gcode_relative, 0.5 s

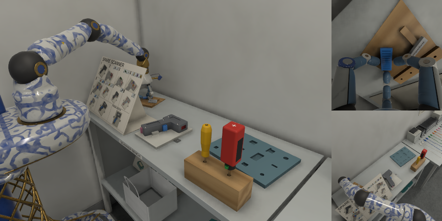R 632 191 814, -1 1 -100, -88 -48 0, 34, tips 0 -25 133, 22 12 133, -22 12 132. Base. Camera -65 -868 1303, 57 71 -42, 77 -64 -5

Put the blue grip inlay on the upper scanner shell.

G91 G1 X0.3 Y0.1 Z-0.3 A0.0 B0.0 C0.0 S11.8
M100 (thumb) 0.0 7.1 0.5
M100 (index) -7.0 -3.8 0.0
M100 (middle) 5.6 -2.8 -0.1
